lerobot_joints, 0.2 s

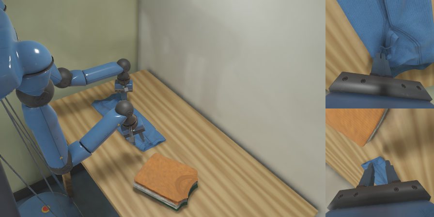R joints -1 0 121 0 -102 -69, 477 -212 918, 31 0 -95, -89 34 -29, 33. L joints -6 34 59 0 -93 62, 632 156 840, 0 0 -100, -83 56 0, 2. Torso joints 699. Base. Camera -148 -1115 2016, 49 59 -64, 80 -60 6
{"right_j1.pos": -0.7, "right_j2.pos": -0.3, "right_j3.pos": 120.9, "right_j4.pos": -0.3, "right_j5.pos": -102.5, "right_j6.pos": -69.2, "right_grip.pos": 35, "left_j1.pos": -6.2, "left_j2.pos": 34.2, "left_j3.pos": 58.9, "left_j4.pos": 0.0, "left_j5.pos": -92.8, "left_j6.pos": 61.8, "left_grip.pos": 2, "t1.pos": 698.8, "forward.pos": 0.0, "left.pos": 0.0, "turn_left.pos": 0.0}

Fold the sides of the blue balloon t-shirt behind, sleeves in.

{"right_j1.pos": -0.8, "right_j2.pos": -0.3, "right_j3.pos": 121.0, "right_j4.pos": -0.3, "right_j5.pos": -102.5, "right_j6.pos": -69.2, "right_grip.pos": 35, "left_j1.pos": -6.2, "left_j2.pos": 34.3, "left_j3.pos": 58.5, "left_j4.pos": 0.0, "left_j5.pos": -92.5, "left_j6.pos": 61.9, "left_grip.pos": 0, "t1.pos": 698.8, "forward.pos": 0.1, "left.pos": 0.1, "turn_left.pos": 0.0}
